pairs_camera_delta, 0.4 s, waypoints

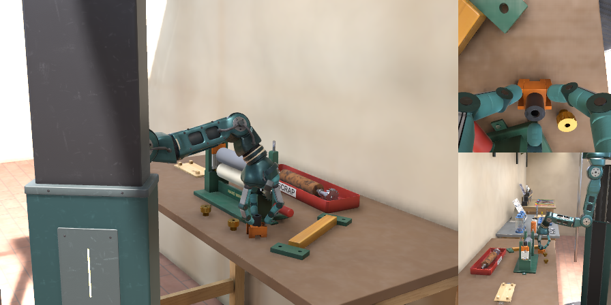R 75 166 1506, -2 95 30, -95 -12 30, 44, tips 0 -25 153, 22 13 152, -35 20 153. Base. Camera 574, 1 -97 -24

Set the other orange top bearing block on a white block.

position x=-1 y=+26 z=+6 rotation rx=+0.0 ry=+0.0 rz=-0.1 grip=+1 thumb thumb_x=+0 thumb_y=+0 thumb_z=+0 index index_x=+0 index_y=+0 index_z=+0 middle middle_x=+0 middle_y=+0 middle_z=+0 | base forward=+0 left=+0 turn_left=+0.0
